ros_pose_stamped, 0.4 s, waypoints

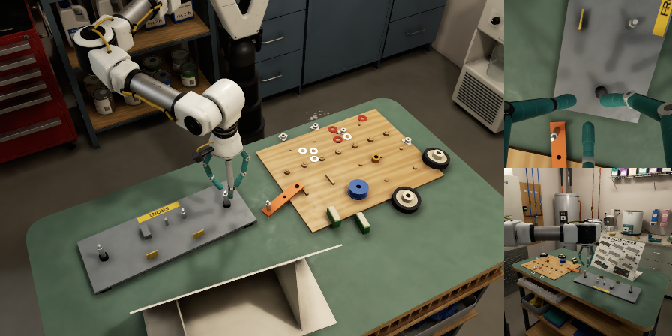R 574 -306 111, 0 -1 -100, -96 27 0, 33, tips 0 -23 200, 20 12 200, -20 12 200. Base. Camera 1349 -593 1066, -62 28 -73, 44 90 -2
pose: {position: {x: 0.5741, y: -0.3065, z: 0.1114}, orientation: {x: 0.604, y: -0.797, z: 0.005, w: 0.003}}
gripper: {position: 0.0334}
thumb: {thumb_x: 0.0000, thumb_y: -0.0230, thumb_z: 0.1997}
index: {index_x: 0.0199, index_y: 0.0119, index_z: 0.1996}
middle: {middle_x: -0.0198, middle_y: 0.0118, middle_z: 0.1995}
base: {forward: 0.0000, left: 0.0000, turn_left: 0.000}

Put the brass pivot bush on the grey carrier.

pose: {position: {x: 0.5795, y: -0.1310, z: 0.1115}, orientation: {x: 0.684, y: -0.729, z: 0.002, w: 0.002}}
gripper: {position: 0.0336}
thumb: {thumb_x: 0.0000, thumb_y: -0.0232, thumb_z: 0.1997}
index: {index_x: 0.0194, index_y: 0.0115, index_z: 0.1995}
middle: {middle_x: -0.0195, middle_y: 0.0120, middle_z: 0.1995}
